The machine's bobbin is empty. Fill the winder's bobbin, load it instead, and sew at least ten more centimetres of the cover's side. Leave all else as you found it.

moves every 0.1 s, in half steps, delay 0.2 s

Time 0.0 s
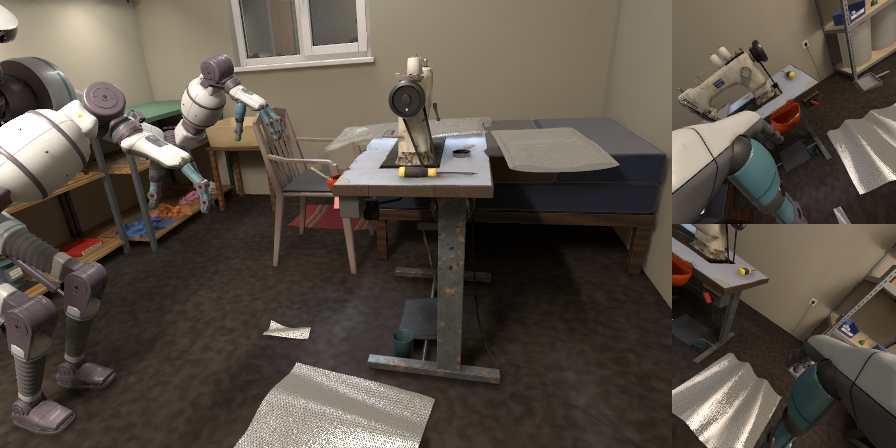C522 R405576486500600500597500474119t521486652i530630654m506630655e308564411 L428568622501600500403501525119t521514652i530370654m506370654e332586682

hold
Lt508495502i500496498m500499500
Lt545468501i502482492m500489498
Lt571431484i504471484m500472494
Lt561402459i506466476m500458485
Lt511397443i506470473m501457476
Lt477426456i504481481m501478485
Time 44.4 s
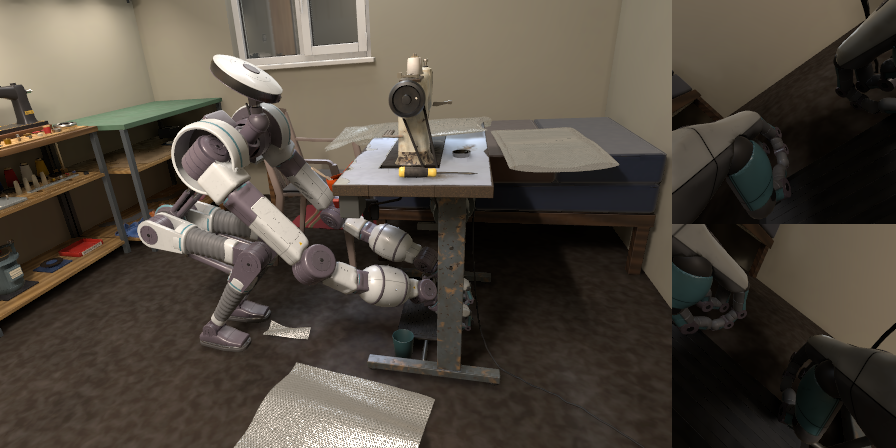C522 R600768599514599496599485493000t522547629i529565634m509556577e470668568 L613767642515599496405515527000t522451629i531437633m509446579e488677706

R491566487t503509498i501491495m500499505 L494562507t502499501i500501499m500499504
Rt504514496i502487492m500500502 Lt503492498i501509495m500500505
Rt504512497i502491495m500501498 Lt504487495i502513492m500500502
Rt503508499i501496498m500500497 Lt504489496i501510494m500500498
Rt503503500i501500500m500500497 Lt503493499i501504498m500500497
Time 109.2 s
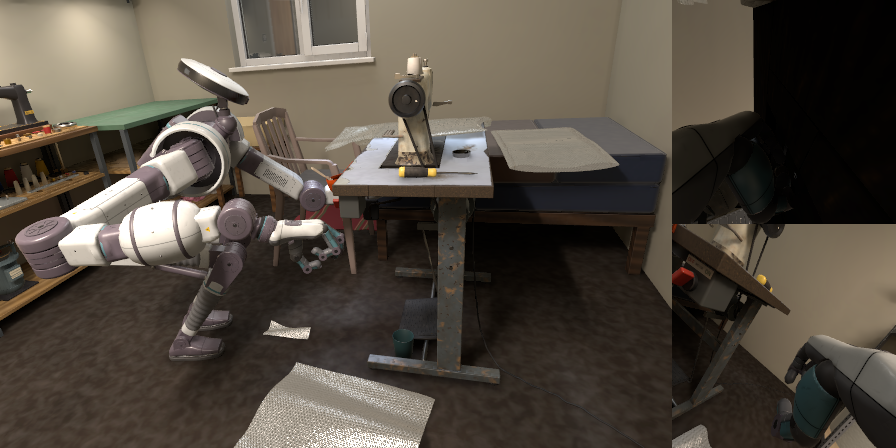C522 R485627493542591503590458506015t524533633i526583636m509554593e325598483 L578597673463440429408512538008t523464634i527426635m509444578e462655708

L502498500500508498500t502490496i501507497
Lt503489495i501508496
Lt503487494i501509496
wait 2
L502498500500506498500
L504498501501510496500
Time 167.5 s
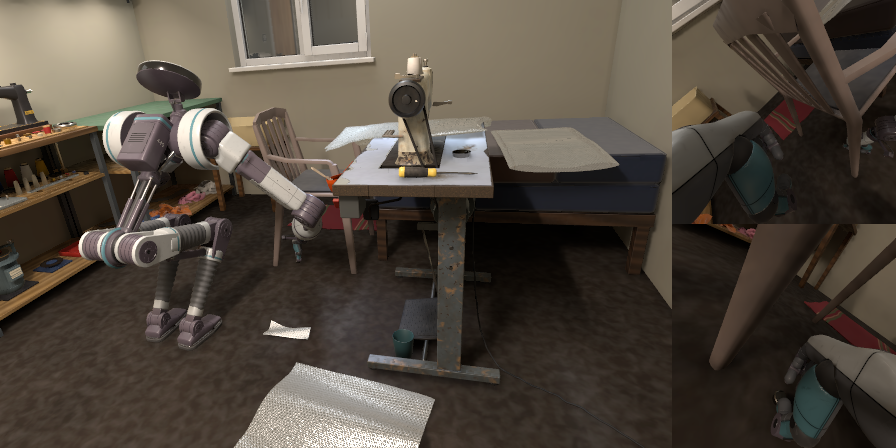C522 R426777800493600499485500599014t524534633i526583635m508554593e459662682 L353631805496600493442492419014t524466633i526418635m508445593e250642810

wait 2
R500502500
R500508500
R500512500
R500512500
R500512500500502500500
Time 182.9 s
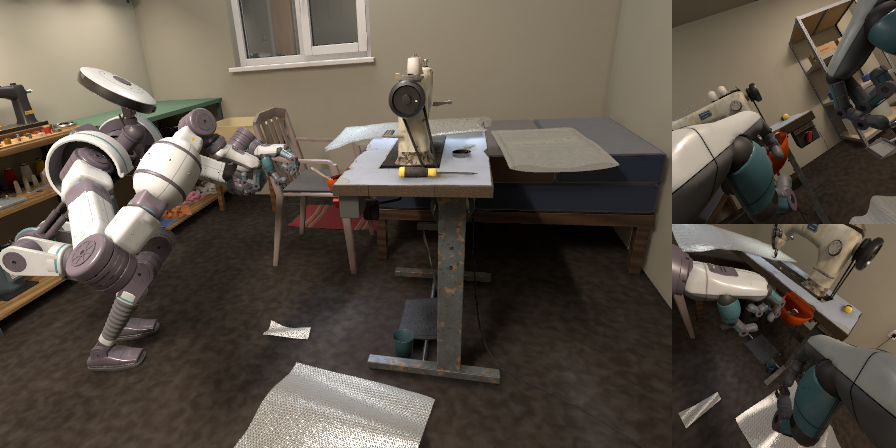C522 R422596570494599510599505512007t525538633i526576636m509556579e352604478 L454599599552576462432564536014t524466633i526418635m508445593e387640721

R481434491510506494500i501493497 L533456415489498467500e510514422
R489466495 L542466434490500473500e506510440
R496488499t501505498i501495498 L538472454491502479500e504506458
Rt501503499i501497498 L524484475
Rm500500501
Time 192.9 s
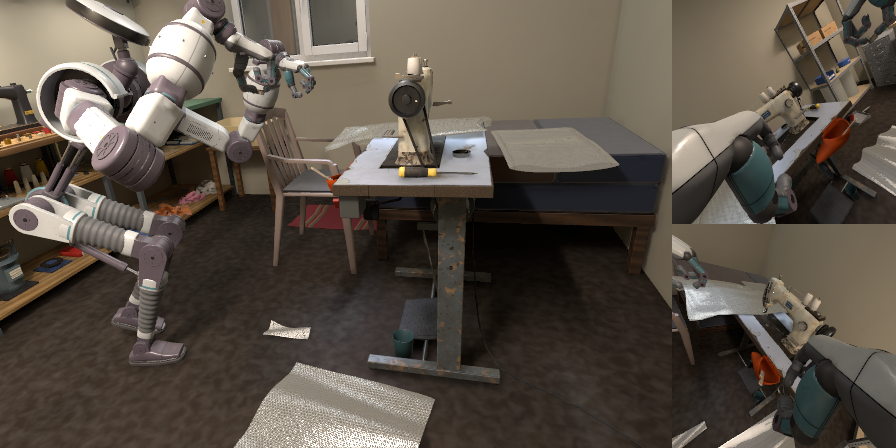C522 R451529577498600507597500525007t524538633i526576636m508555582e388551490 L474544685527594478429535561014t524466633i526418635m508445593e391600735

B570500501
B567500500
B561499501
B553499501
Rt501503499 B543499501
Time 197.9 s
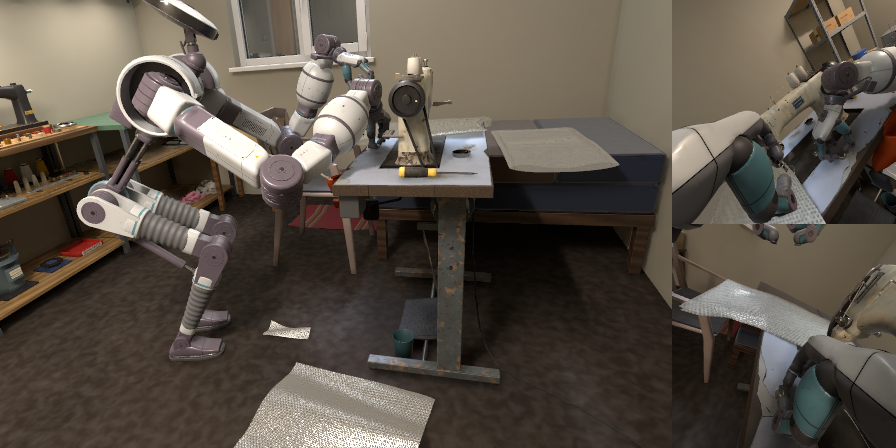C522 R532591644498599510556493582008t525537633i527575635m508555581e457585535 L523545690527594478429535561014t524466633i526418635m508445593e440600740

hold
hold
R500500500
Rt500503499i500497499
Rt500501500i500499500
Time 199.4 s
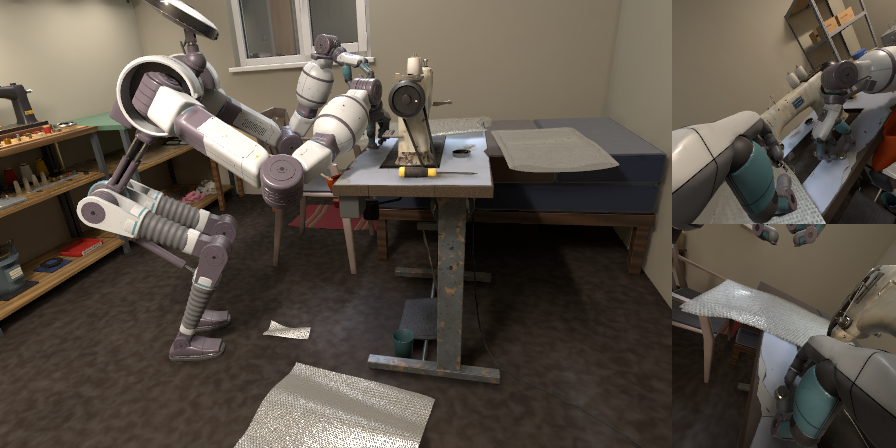C522 R532590644498600510556493582014t524534633i526582636m509555586e457585535 L523545690527594478429535561014t524466633i526418635m508445593e440600740

hold
Rm500500503
hold
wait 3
R498478500500502500500
R493454494502504500500
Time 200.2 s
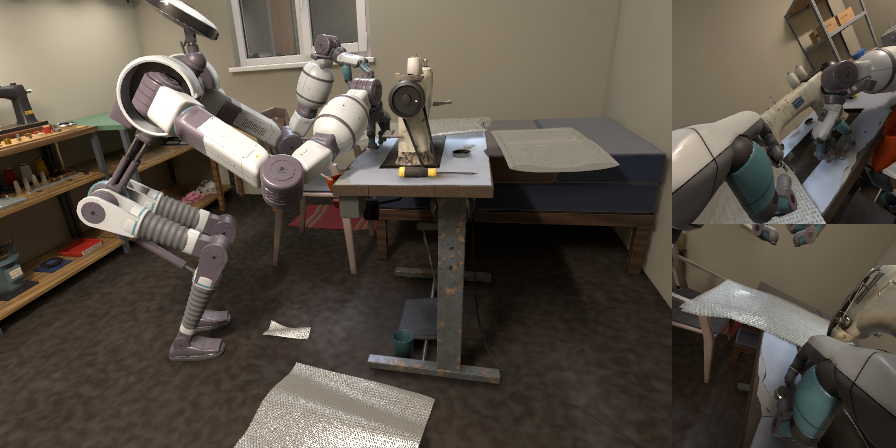C522 R532590644498600510556493582014t524534633i526582636m508555593e457585535 L523545690527594478429535561014t524466633i526418635m508445593e440600740

R476434472507512504500
R458432445514520510500
R451428431516524512500
R452424433515526514500
R457420440513528515500
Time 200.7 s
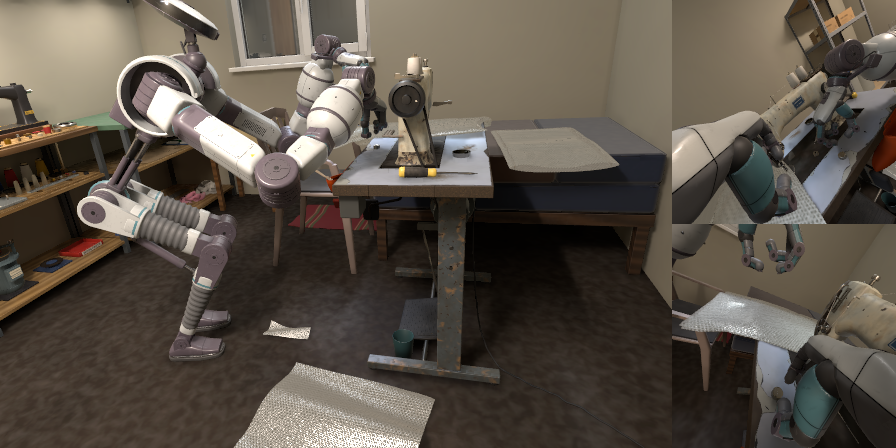C522 R525575635495598518566490574014t524534633i526582636m508555593e453582526 L523545690527594477429535561014t524466633i526418635m508445593e440600740

R460414443510530517500
R468408445506530518500
R475404449502530517500
R485402451500532516500
R495402452496534516500e522428485
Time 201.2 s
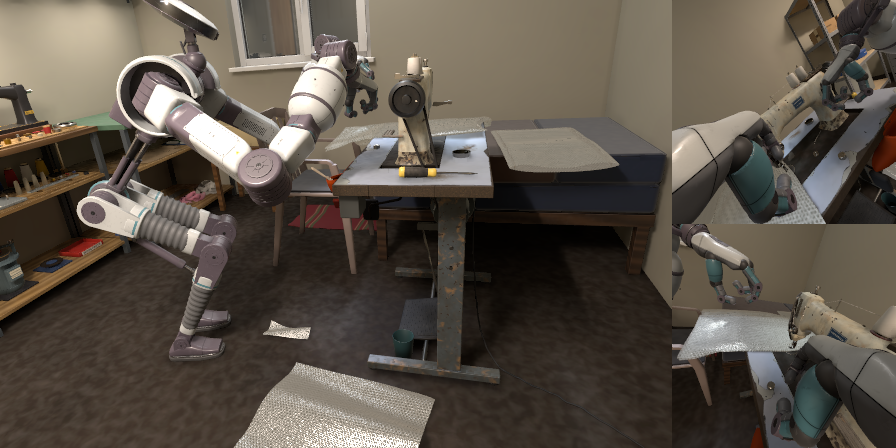C522 R515553622489595528584494554014t524534633i526582636m508555593e450573516 L523545690527594477429535561014t524466633i526418635m508445593e440600740

R506402450493534513500
R515406446490534508500
R529416439487534503500
R541430434486534499500e510418484
R551448426485534494500e493418468
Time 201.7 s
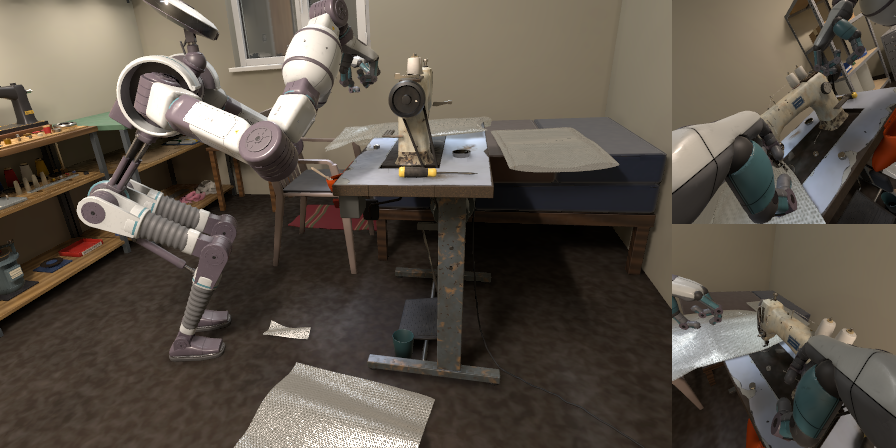C522 R517530608489596526596504526014t524534633i526582636m508555593e456555513 L523545690527594478429535561014t524466633i526418635m508445593e440600740

R560464422484534488500e485436468
R570480424485532486500
R577490436482530488500
R581492462479530493500
R578486492478528499500e541448543
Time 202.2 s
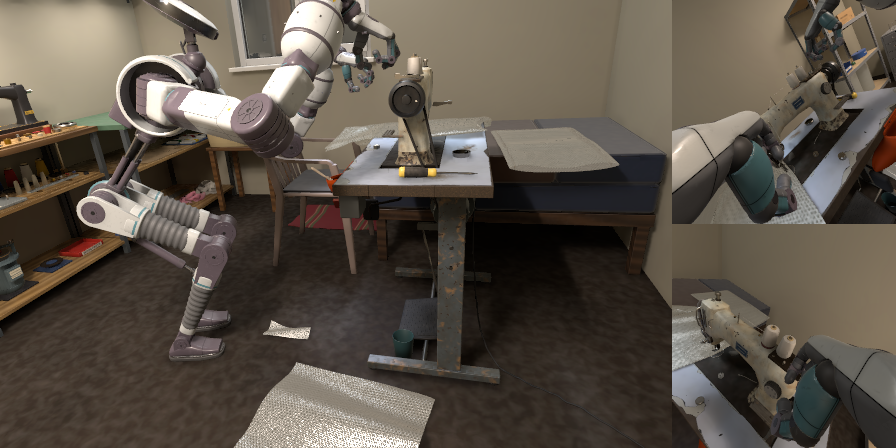C522 R533521589502599516600499498014t524534633i526583636m508555593e455541508 L523545690527594478429535561014t524466633i526418635m508445593e440600740

R562482517479522503500e544428548
R543480525482516506500e535428541
R522488520489508504500e524454530
Re506482510
hold
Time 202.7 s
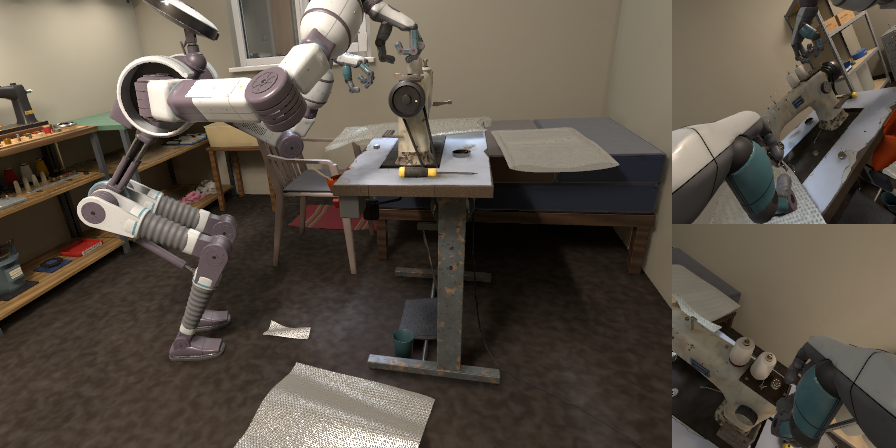C522 R547517590500600500598500480014t524534633i526583636m508555593e464527518 L523545690527594478429535561014t524466633i526418635m508445593e440600740

hold
hold
hold
hold
R500500502
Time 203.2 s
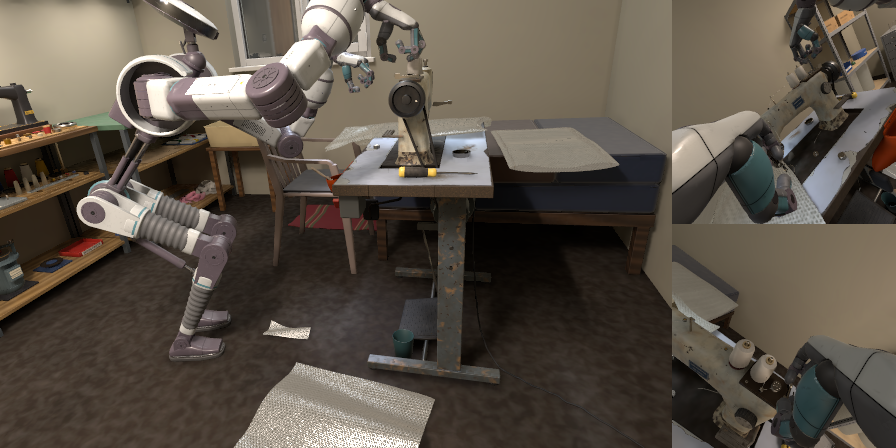C522 R547517590500600500598500480014t524534633i526583636m508555593e463527518 L523545690527594478429535561014t524466633i526418635m508445593e440600740

hold
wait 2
R528516496
R551532494500500502500
R547542495
R521536499
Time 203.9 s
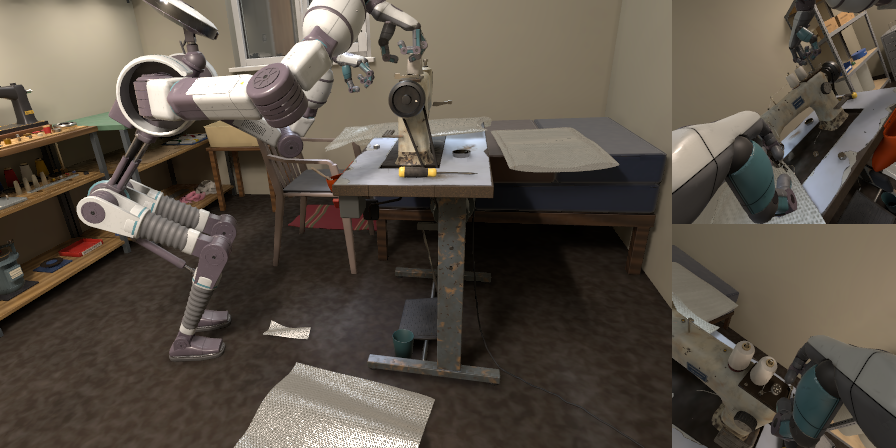C522 R551520590500600500598500480014t524534633i526583636m508555593e465528520 L523544690527594478429535561014t524466633i526418635m508445593e440600740

R502520500
hold
hold
hold
hold
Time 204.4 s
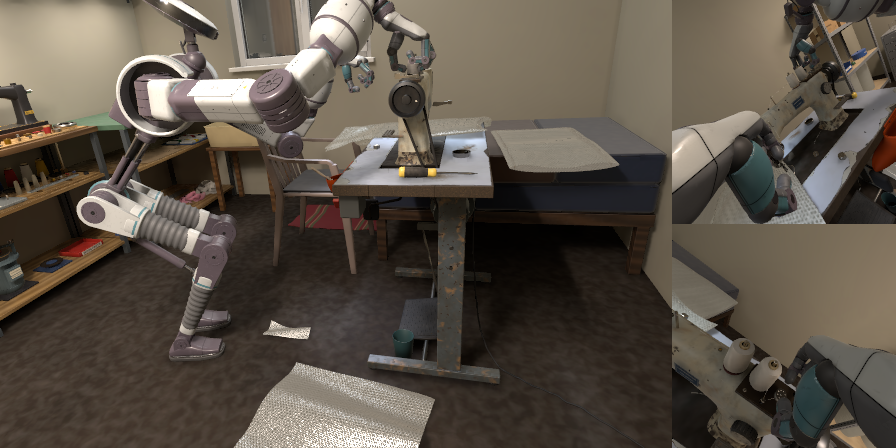C522 R554525589500600500598500480014t524534633i526583636m508555593e465530520 L523544690527594478429535561014t524466633i526418635m508445593e440600740

hold
hold
R499498498
hold
R500500498
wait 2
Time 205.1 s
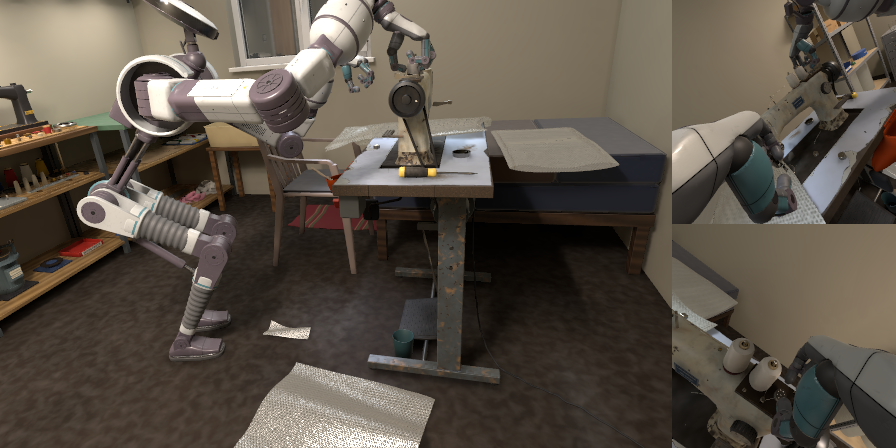C522 R554525589500600500598500480014t524534633i526583636m508555593e464530520 L523545690527594478429535561014t524466633i526418635m508445593e440600740

hold
R500502500
R500506500
R500512500
R500514500
R500512500
R500510500
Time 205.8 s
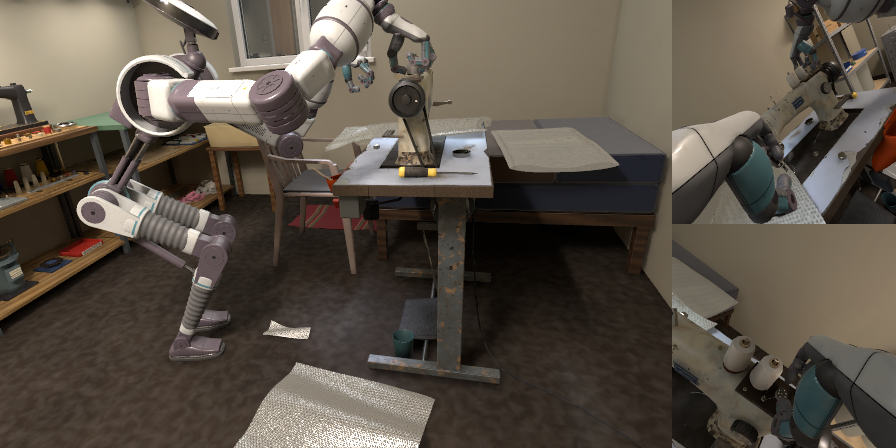C522 R554527589499600500598501480014t524534633i526583636m508555593e464531519 L523545690527594478429535561014t524466633i526418635m508445593e440600740

R500512500
R500512502500498498500
R500512502
R500500500500500500500
hold
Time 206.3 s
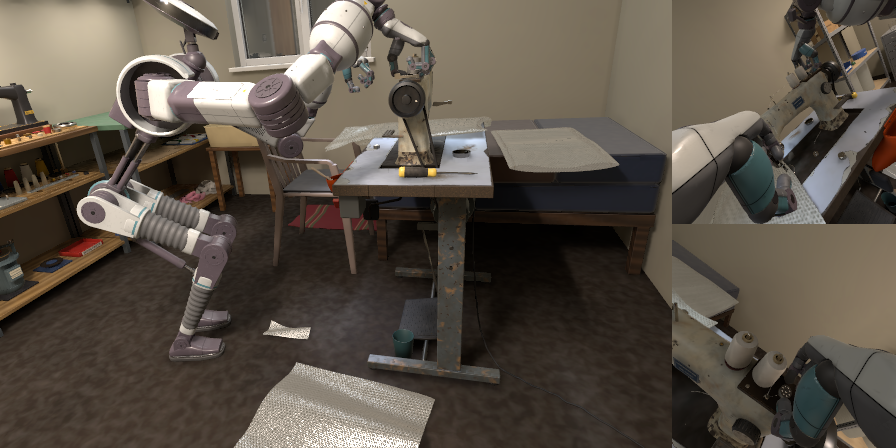C522 R554529589501600500598499481014t524534633i526582635m508555593e463533518 L523545690527594478429535561014t524466633i526418635m508445593e440600740

hold
hold
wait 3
R500506500
R500510500
R500500500
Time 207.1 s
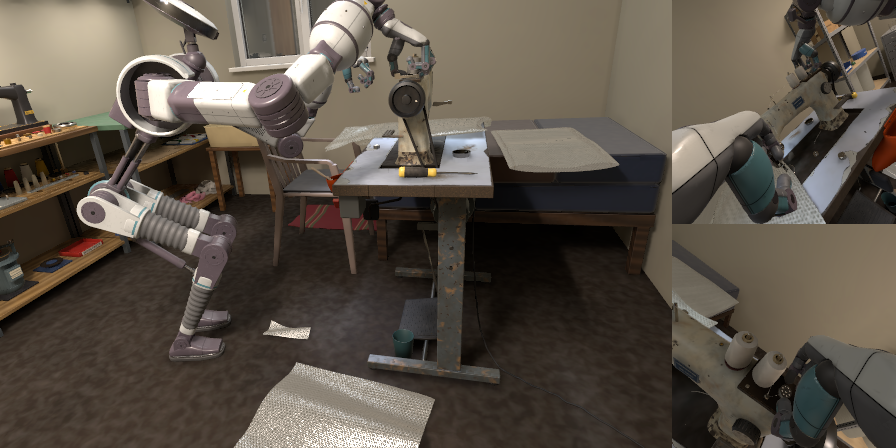C522 R554529589500600500598500481014t524534633i526582635m508555593e464533519 L523545690527594478429535561014t524466633i526418635m508445593e440600740

hold
hold
hold
hold
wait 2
R502496500
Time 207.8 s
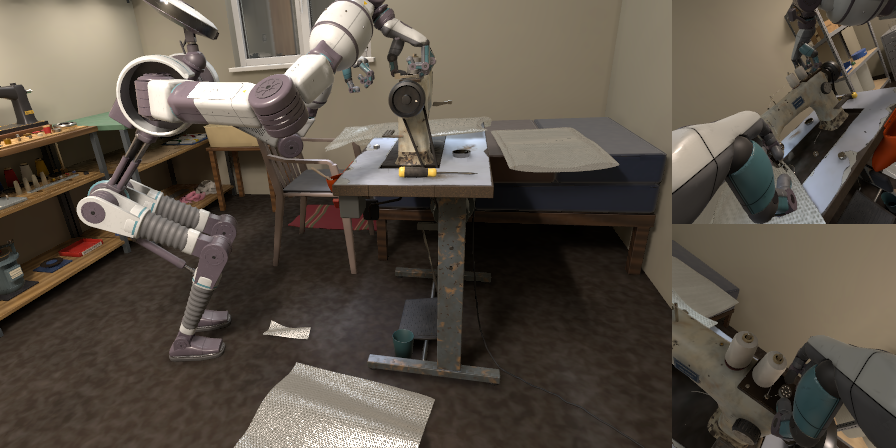C522 R554529589500600500598500481014t524534633i526582635m508555593e464533519 L523545690527594478429535561014t524466633i526418635m508445593e440600740

R502490499
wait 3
Rt500502500i500498500
Rt500505500i501495500
Ri501495500
Rt500498500i501495500
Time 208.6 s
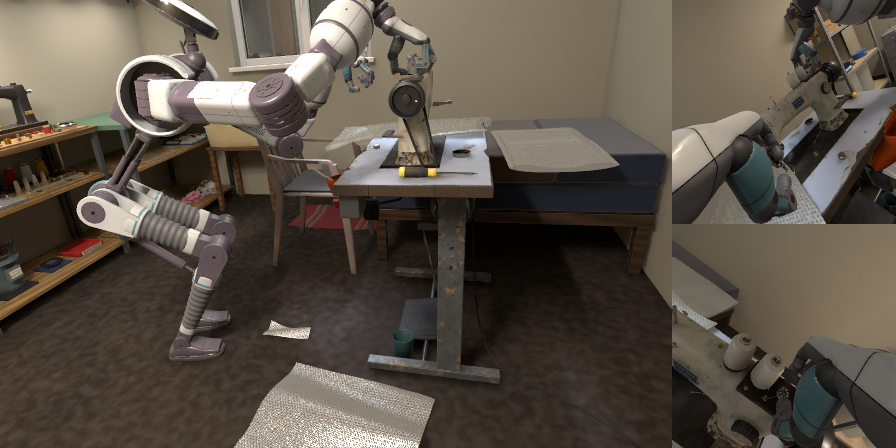C522 R554527589500600500598500481013t524535633i526581636m508555593e464532519 L523545690527594478429535561014t524466633i526418635m508445593e440600740

Ri500495500
Ri500495500
Ri501495500
Ri501495500
Rt500501500i500499499
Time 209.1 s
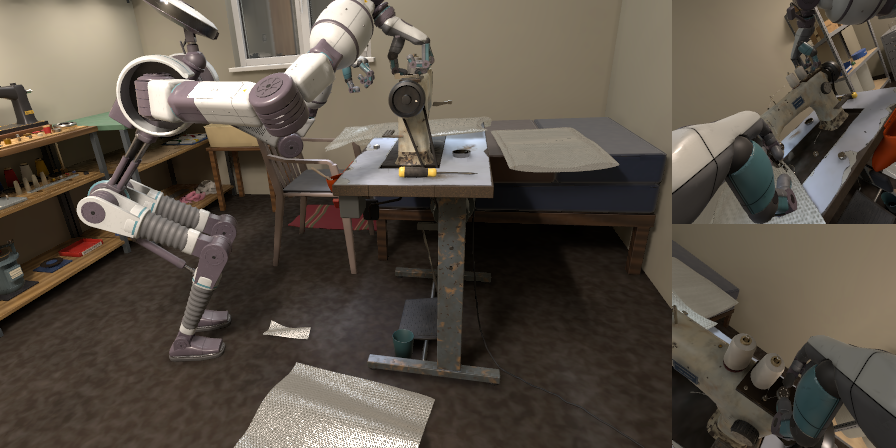C522 R554527589500600500598500481009t524534633i527573636m509555593e464532519 L523545690527594478429535561014t524466633i526418635m508445593e440600740

Rt500504499i500497498m500500498
Rt500506498i501495497m500499496
Rt500506498i501494497
Rt500507498i501492497m500500496
Rm500500496
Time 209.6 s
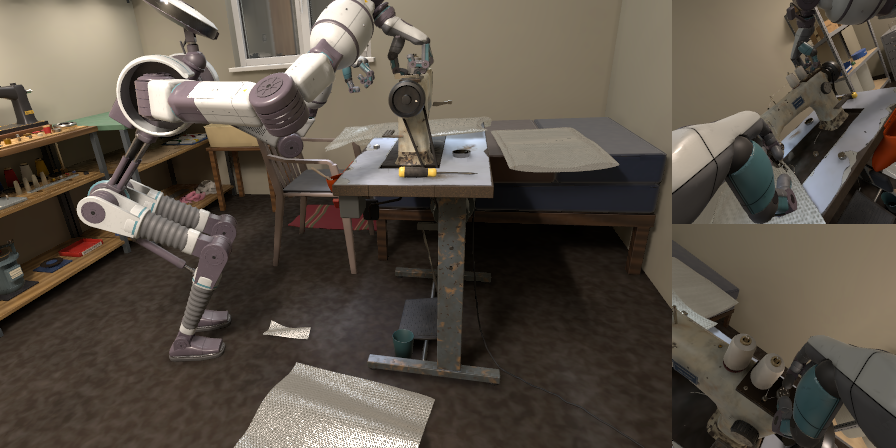C522 R554527589500600500598500481005t524537633i527571635m509554589e464532519 L523545690527594478429535561014t524466633i526418635m508445593e440600740

Rt501507498i502491496m500500496
Rt501508497i502491495m500500496
Rm500500496
Rm500500496
Rm500500497
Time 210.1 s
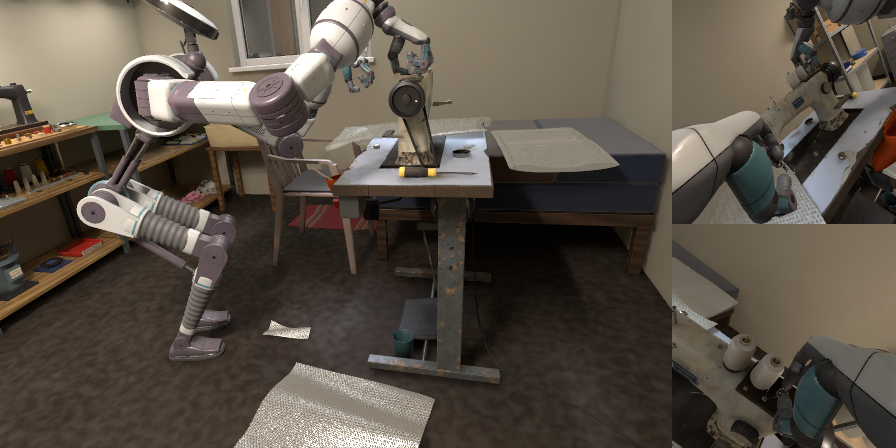C522 R554527589500600500598500481005t524537633i527571636m509554583e464532519 L523545690527594478429535561014t524466633i526418635m508445593e440600740

Rm500501497
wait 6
R500498502
R500496502
R500494502
R500490500
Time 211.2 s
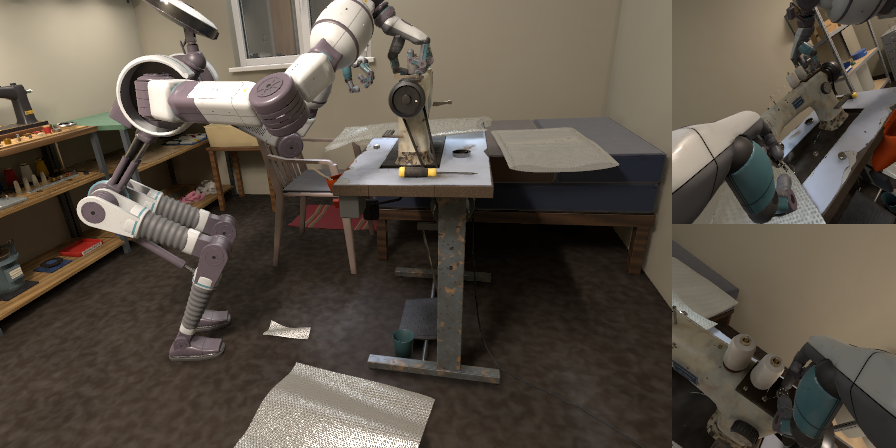C522 R554527589500600500598500481005t524537633i527571636m509555579e464532519 L523545690527594478429535561014t524466633i526418635m508445593e440600740

R500492500
R500490502
R500488502t502505498i501493497m500501500
R500486502i501494497
R500484502
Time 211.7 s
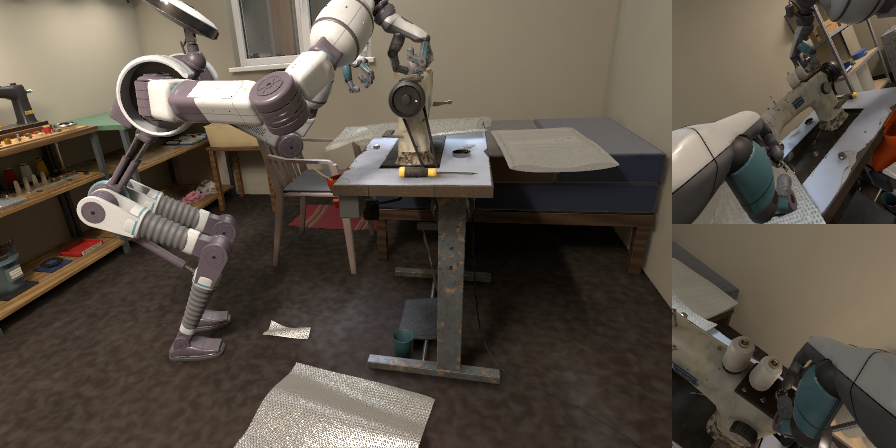C522 R554525589500600500598500481005t524537633i527571636m509555579e465531520 L523545690527594478429535561014t524466633i526418635m508445593e440600740

R500486502t501503499i501496498
R500492500
hold
Ri500496498m500500501
hold
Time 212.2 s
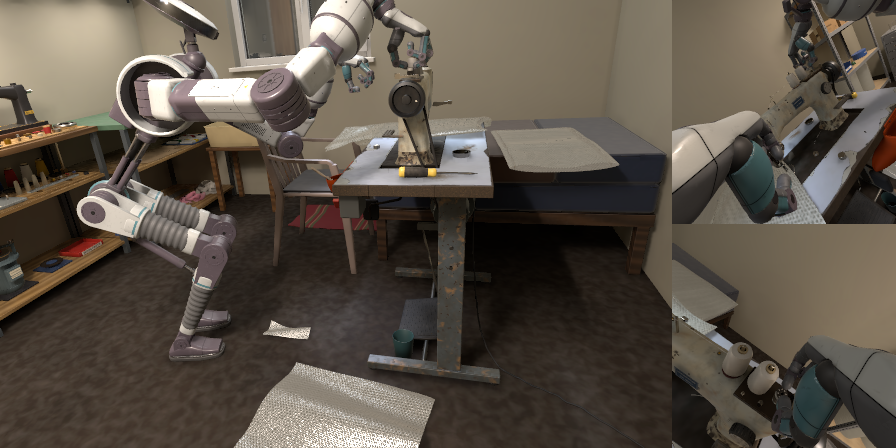C522 R554522589500600500598500481006t525537634i528570636m509556579e465530521 L523545690527594478429535561014t524466633i526418635m508445593e440600740

hold
R480490499
R455482498501498496500
R423484496505494489500e463508450
R400496497508492483500t500504498e446522432
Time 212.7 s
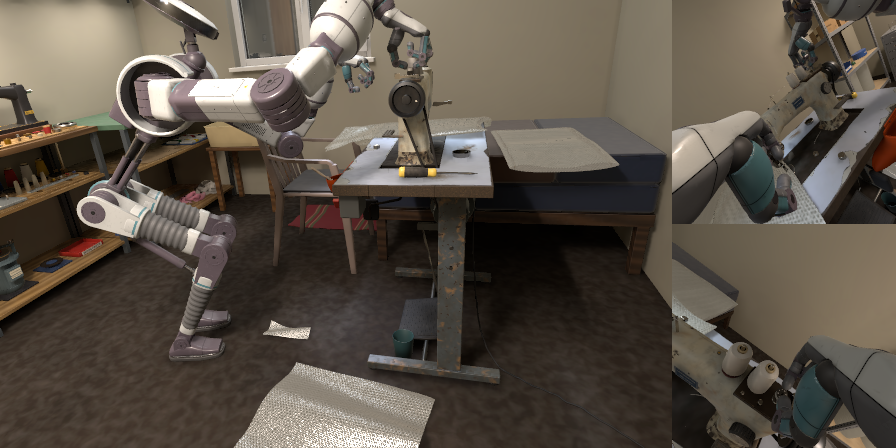C522 R552521589500600500598500481006t525537634i527570636m509556580e464530519 L524545690527594478429535561014t524466633i526418635m508445593e440600740

R391510501509492481500t500505498i501495498e439528428
R392522511508492485500t500506498i501494497m500500499e443530437
R404538524507494489500t500506497
R415550537504494493500t500507497i501493496
R435566550t501508497i502492496
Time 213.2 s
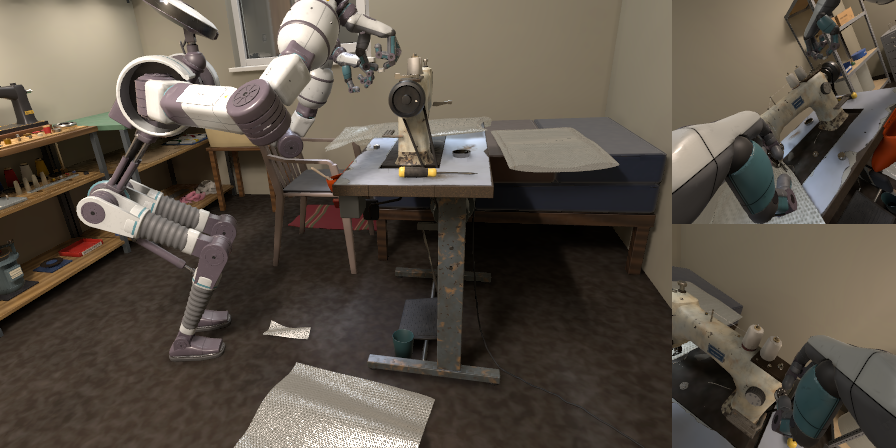C522 R528523590515599506598486487006t525537634i527570636m509556579e450536503 L523545690527594477429535561014t524466633i526418635m508445593e440600740

R455576561t501509496i502492495
R474584568499500506500e522532528
R486584569499500506500t501508497i501492496e528532538
R494584568499500506500t501507497i501493496e531536542
R500586568t501506497i501494497e531542544
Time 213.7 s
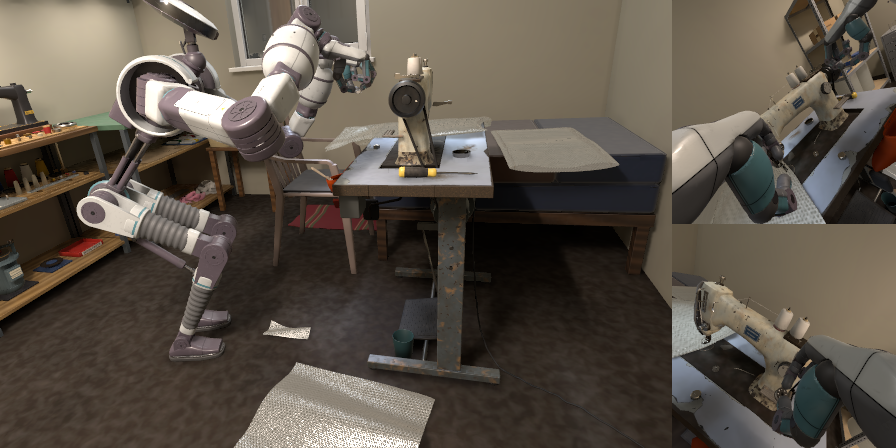C522 R515540604516598506598484488006t524537634i528570636m509556579e452544506 L523545690527594478429535561014t524466633i526418635m508445593e439599740

R505588565499500504500t500504498i500496498e529542544
R510590560499500504500e523544542
R514592553499500504500m500500501e517546541
R520596544499502506500e512546536
R532598528496506509500t501505498e511540533
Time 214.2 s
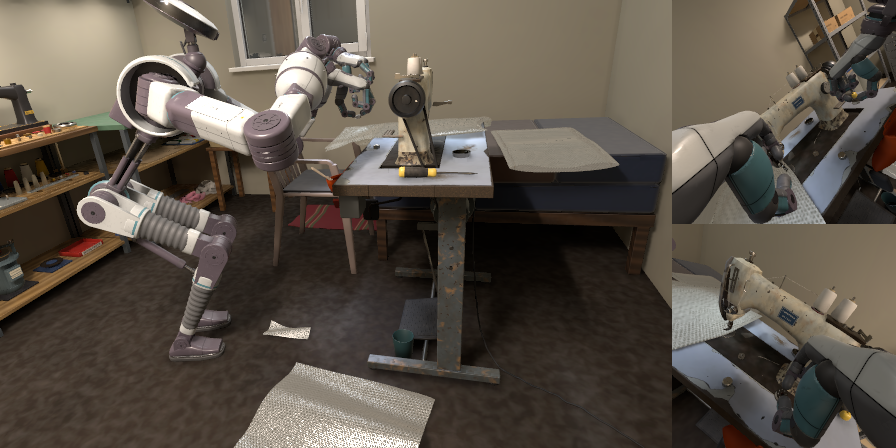C522 R516563621512599505599488488006t524537634i527570636m509556579e459556517 L523545690527594478429535561014t524466633i526418635m508445593e440600740

R544594515495508513500i501495497e511534531
R545576502494510515500t501507497i501494496m500500499e512524528
R538556495495510513500i502493496
R524526495496506507500t501508496i502492496
Rt501507497i501493497
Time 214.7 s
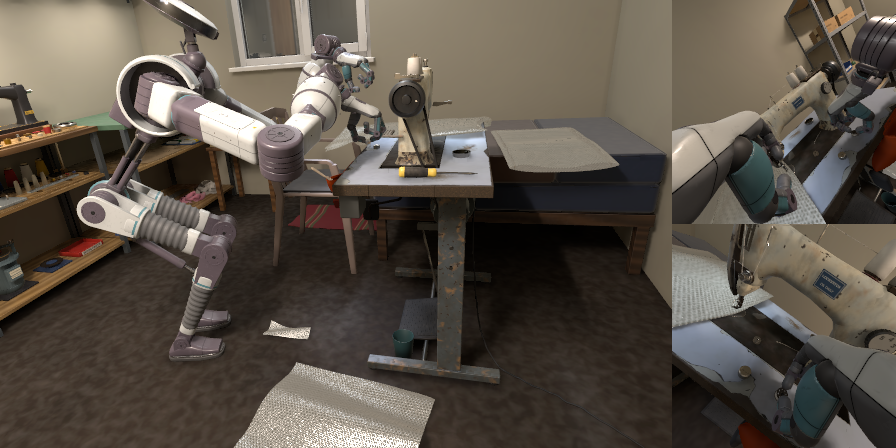C522 R526586625501600500598499482006t525537634i527570636m509556579e462563525 L524545690527594478429535561014t524466633i526418635m508445593e440600740

R500500498500500500500i501494497
Rt500504498i500496498
R500500500
R500502500m500500501
R500506500
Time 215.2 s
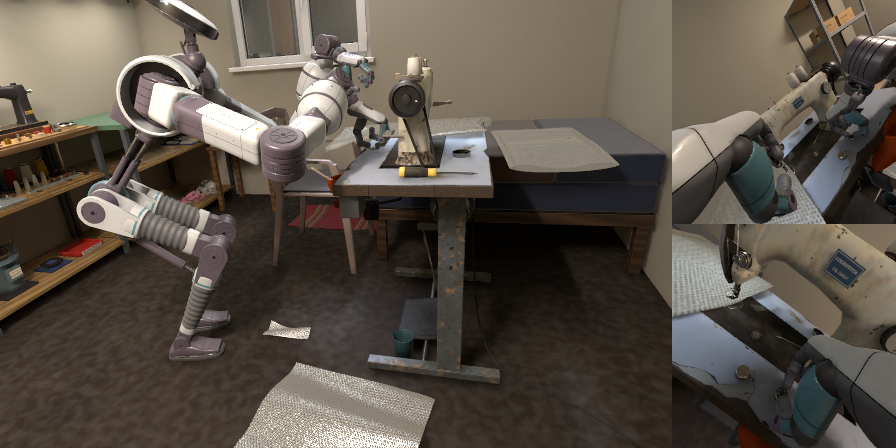C522 R527587625499600500598500481006t525537634i527570636m509556579e462564525 L523545690527594478429535561014t524466633i526418635m508445593e440600740

R500510500
R500512500
R501514502
R502514500
R500512500
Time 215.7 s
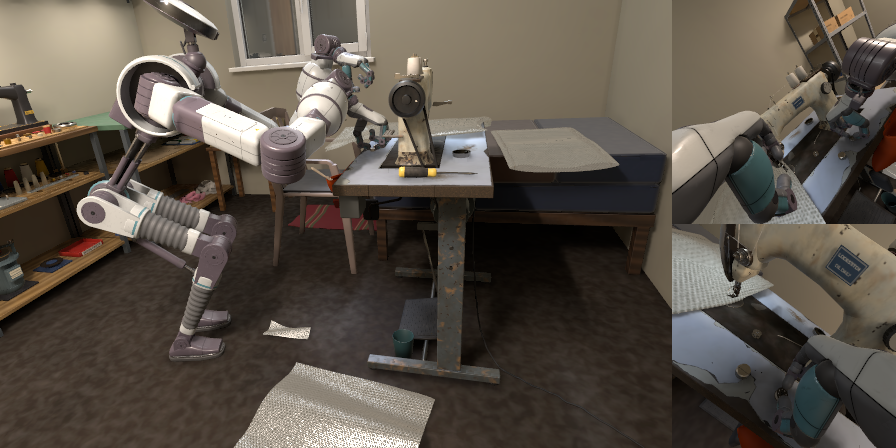C522 R527589625500600500598500481006t524537634i527570636m509556580e461565525 L523545690527594478429535561014t524466633i526418635m508445593e440600740

R500512500
R500500500
Ri501495498
Rm500500499
hold
